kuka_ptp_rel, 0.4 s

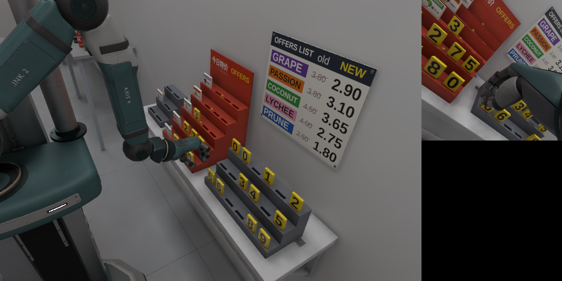R joints -90 43 134 -59 0, 49 506 100, 0 42 -91, 1 91 42, 20, tips 15 29 124, 24 64 126, 7 65 125. Torso joints 665. Base. Camera 644 173 688, -68 43 -60, 52 85 2

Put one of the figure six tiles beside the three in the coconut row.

PTP_REL {A1 -0.07, A2 -0.01, A3 0.00, A4 0.00, A5 0.00}
GRIP(20.6)
SET_base({forward 45.2, left 0.0, turn_left -0.03})
